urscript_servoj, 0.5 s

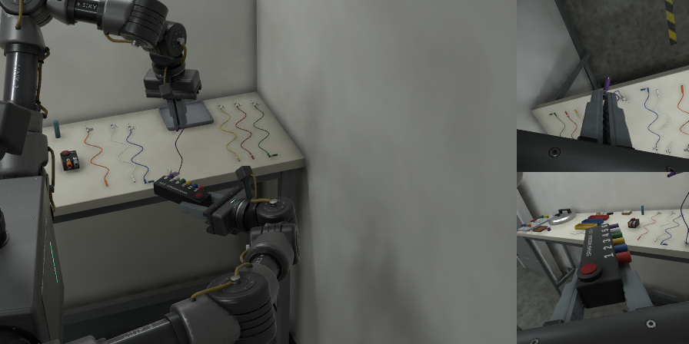R joints 93 -12 -106 63 11 60 -88, 400 279 178, -70 69 -18, 70 71 0, 36. L joints -3 138 9 114 -66 37 -163, 397 495 245, 11 7 -99, -92 40 -8, 3. Torso joints 595. Camera 300 -1111 1175, 14 82 -55, 99 -17 -1
servoj([1.6195, -0.2161, -1.8536, 1.0981, 0.1837, 1.0397, -1.5309]) # right
rq_move(173) # right
servoj([-0.0524, 2.4154, 0.1538, 1.9846, -1.1463, 0.6536, -2.8490]) # left
rq_move(247) # left
set_torso([0.595])

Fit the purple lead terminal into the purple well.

servoj([1.6202, -0.2151, -1.8521, 1.1006, 0.1842, 1.0383, -1.5301]) # right
rq_move(255) # right
servoj([-0.2386, 2.4122, 0.4592, 2.1332, -1.1390, 0.6679, -2.8723]) # left
rq_move(255) # left
